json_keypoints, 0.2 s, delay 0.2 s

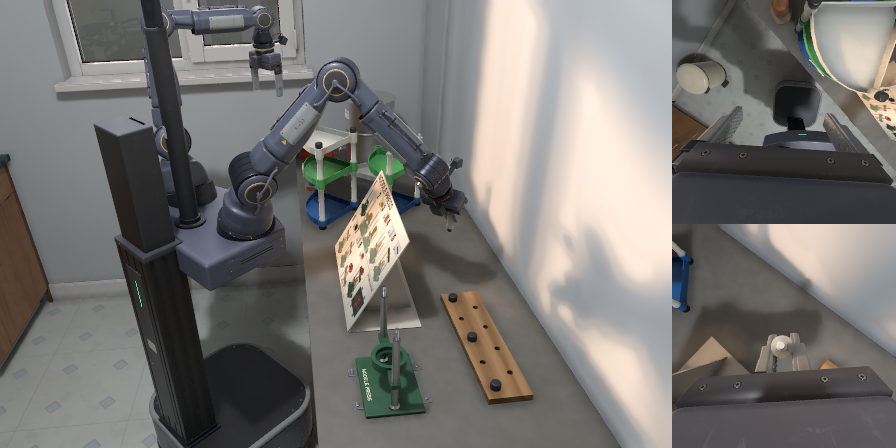R 463 -551 206, 58 5 -81, 9 -100 0, 17. L 415 162 444, 0 0 -100, 0 -100 0, 110. Base. Camera -685 -1272 936, 61 62 -49, 70 -71 -3
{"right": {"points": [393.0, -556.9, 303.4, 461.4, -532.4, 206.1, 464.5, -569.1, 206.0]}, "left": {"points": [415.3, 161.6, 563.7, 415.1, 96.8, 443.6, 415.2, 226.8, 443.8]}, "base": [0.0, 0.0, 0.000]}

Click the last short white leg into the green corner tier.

{"right": {"points": [447.4, -477.3, 329.4, 514.9, -456.3, 231.9, 518.1, -476.0, 231.9]}, "left": {"points": [415.5, 162.0, 563.6, 415.2, 97.0, 443.6, 415.2, 227.0, 443.6]}, "base": [0.1, 0.0, 0.000]}
